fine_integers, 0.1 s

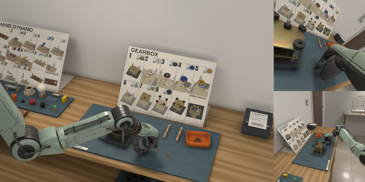R 442 -472 891, 2 -1 -100, 79 -61 2, 7, tips 20 39 148, 21 78 149, 8 52 84, -13 49 75. Camera -777 -712 1944, 83 19 -53, 25 -97 4
44152,-47241,89104,28092,13756,166,736,1993,3884,14768,2050,7829,14921,814,5229,8372,-1345,4860,7467

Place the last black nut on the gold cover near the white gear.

44158,-47260,89827,28089,13754,165,0,2080,4990,14459,2224,6632,14607,813,5224,8005,-1346,4915,7171
